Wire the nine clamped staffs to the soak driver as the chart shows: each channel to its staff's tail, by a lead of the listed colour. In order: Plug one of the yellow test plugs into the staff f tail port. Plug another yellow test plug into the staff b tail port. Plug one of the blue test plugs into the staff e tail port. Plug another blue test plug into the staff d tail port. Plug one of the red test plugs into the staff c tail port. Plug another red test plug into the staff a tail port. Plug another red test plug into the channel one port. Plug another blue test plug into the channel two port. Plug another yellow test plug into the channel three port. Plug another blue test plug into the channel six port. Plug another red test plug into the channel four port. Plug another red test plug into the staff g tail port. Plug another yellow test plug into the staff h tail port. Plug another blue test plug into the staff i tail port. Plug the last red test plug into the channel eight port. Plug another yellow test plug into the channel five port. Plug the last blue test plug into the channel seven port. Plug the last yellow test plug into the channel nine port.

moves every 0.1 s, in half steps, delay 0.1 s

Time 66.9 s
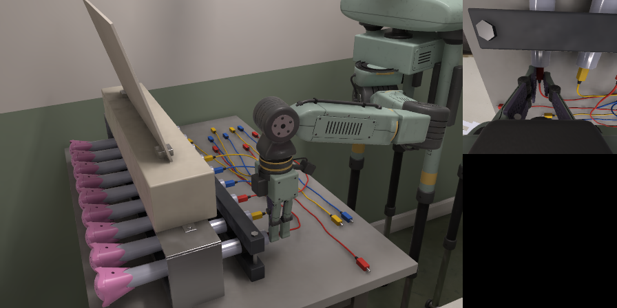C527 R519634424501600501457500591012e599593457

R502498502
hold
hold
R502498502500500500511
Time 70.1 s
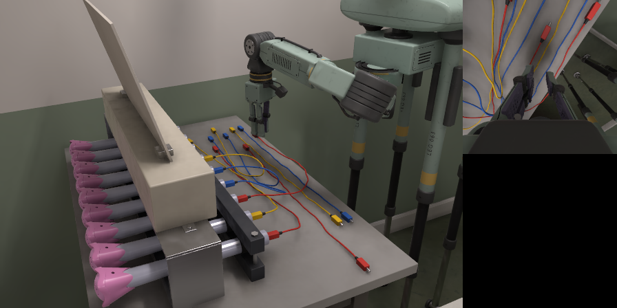C527 R516626542501600500569500572023e567578469

R492504611502532502500e412484555
R492506611500532502500e413484561
R492512607500532502500e416488567
R492522597502530500500e423500564
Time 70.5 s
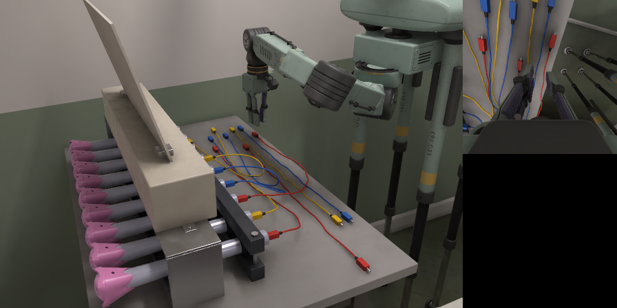C527 R515628565500600499584500554023e548575482

R496534561502524500500e450512539
R498540523502518502500e479520510
R498528502502510502500e495518495
R500510498
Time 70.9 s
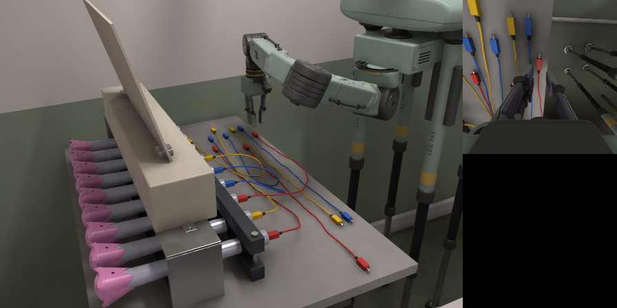C527 R514635573500600500591500542023e541578487

hold
R500500500
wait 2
R500512498
R500526498500502500500
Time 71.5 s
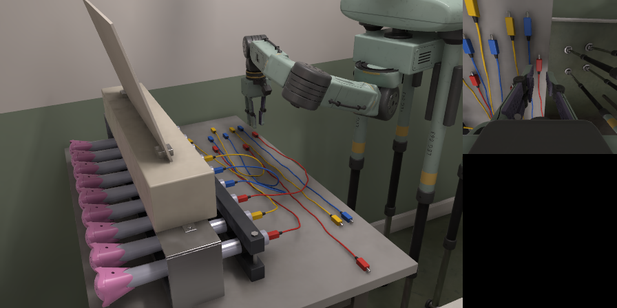C527 R514635573500600500591500542023e541579486

R500536498500504500500
R500540498
R500534498
R500524500
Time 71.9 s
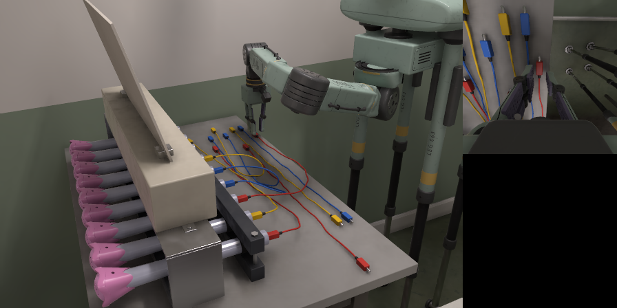C527 R514643573500600500591500540023e539583486

R500514500
hold
hold
R500502500500502500477
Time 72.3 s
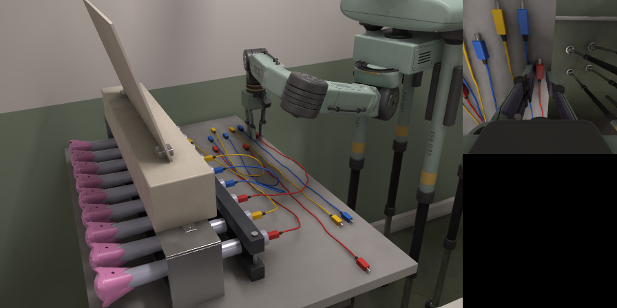C527 R514645573500600500591500541023e539584486

hold
hold
hold
hold
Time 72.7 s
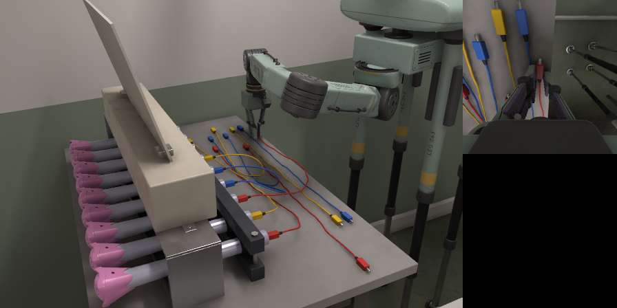C527 R514645573500600500592500540013e539584486

R500500500
hold
hold
R501476496500498500500e508482501
R504450489500494500500e519470495
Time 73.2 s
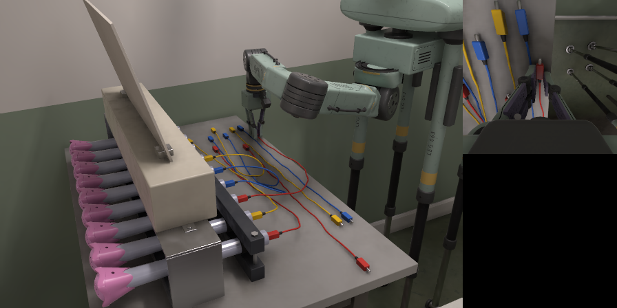C527 R514645572500600500592500540012e540583485

R503426471500484500500e536464484
R502422449500476498500e550468471
R497436423500470498500
R494456404498466500500
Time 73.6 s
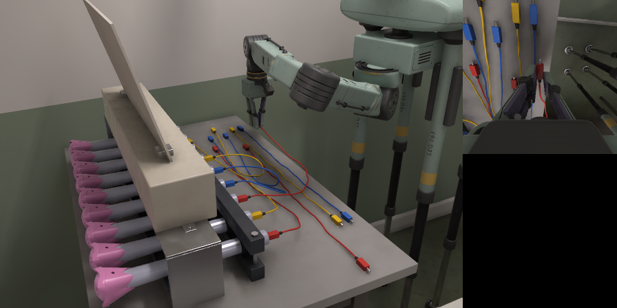C527 R514630565500600500586500551012e550576479

R490472394498468500500
R490476392500468498500e577506453
R492478394500468498500e577502461
R492478390498466500500e574502467
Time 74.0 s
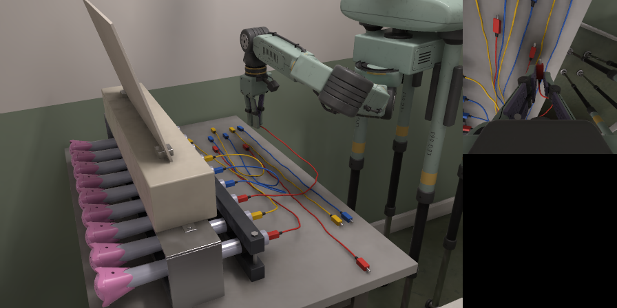C527 R513623543500600501571499570012e566578469

R494480390498468500500e572504472
R496480389498468500500e569502476
R498478391498468500500e564502481
R498478393498468500500e557500486
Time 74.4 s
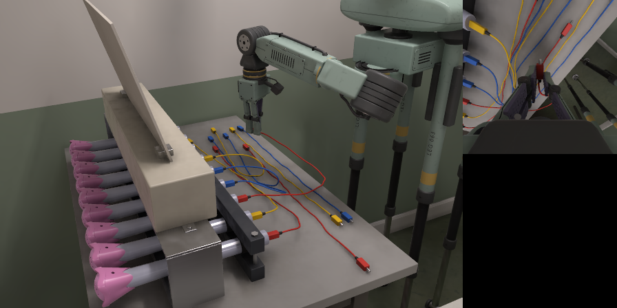C527 R511619520500600501553499585012e581579463

R498478391500466500500e553500491
R498478391500466500500e546498494
R498478393498468500500e538498496
R498478393498470498500e530492499
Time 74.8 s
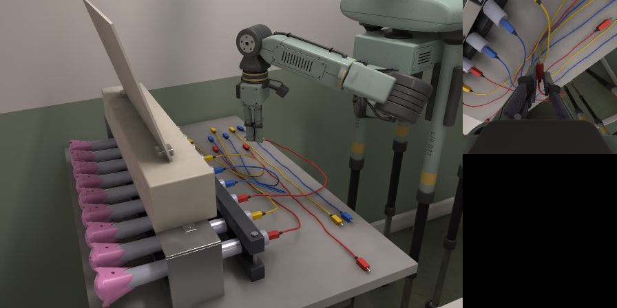C527 R511614497500600501530499595012e591579462

R498480393498468498500
R496480391498468500500
R492478394498468500500
R486478393498468500500e495488505
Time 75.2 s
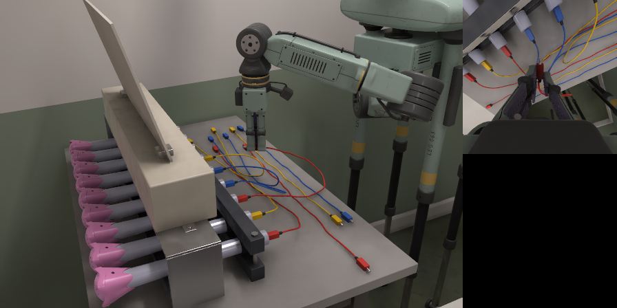C527 R511609474500600501508499600012e595578462

R480478394498468500500e483486507
R477478396496468501500e471486509
R475482397498468500500e459488511
R471484397498468500500e447490513
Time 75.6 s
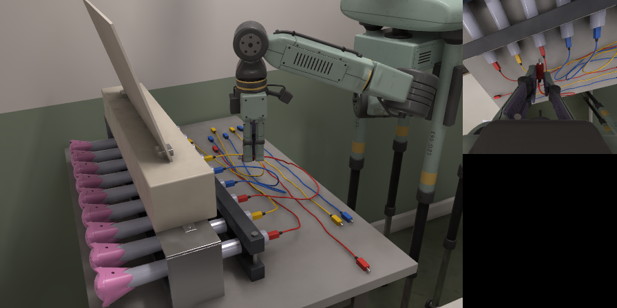C527 R507605451500600501484499599012e589575463

R459492403496468501500e430494516
R449502413496470501500e417500522
R448510434496478501500
R457514459496488501500
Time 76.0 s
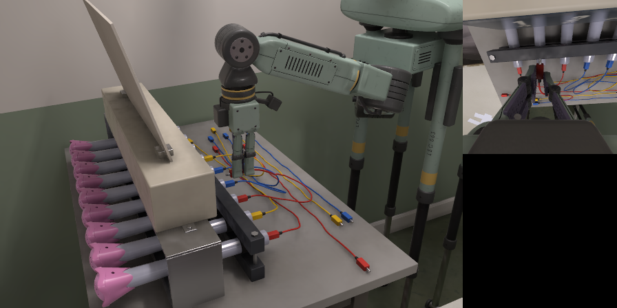C527 R498604432500600502462498593012e572575468

R473510482
hold
hold
hold
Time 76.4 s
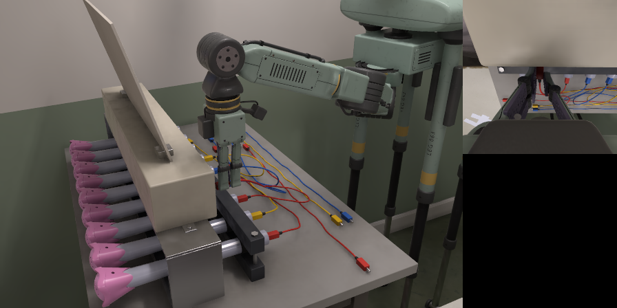C527 R494605428500600500459500591012e568576469

hold
R496500501
R492500499500498500500
R489500498500496500500
